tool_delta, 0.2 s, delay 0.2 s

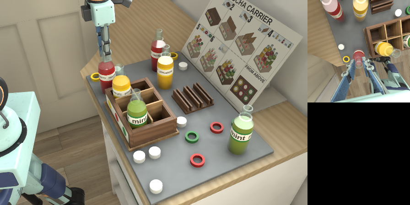R -155 568 846, 0 100 0, 43 0 -90, 25. Base. Camera 738, 0 68 73, 100 0 0

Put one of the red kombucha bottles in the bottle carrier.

R500500487500500500486
